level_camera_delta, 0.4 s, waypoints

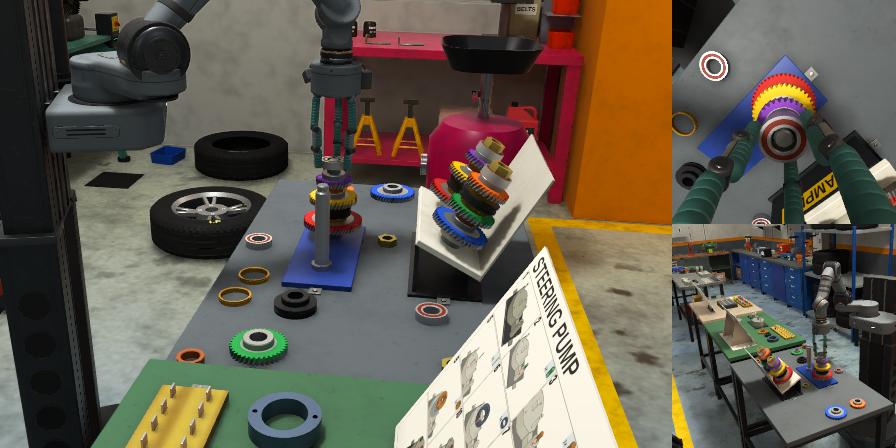R 6 439 1436, 0 100 0, 16 0 99, 53. Base. Camera 583, 1 38 93, 100 -2 0

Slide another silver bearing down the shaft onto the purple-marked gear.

R500495500500500500521 B500500500
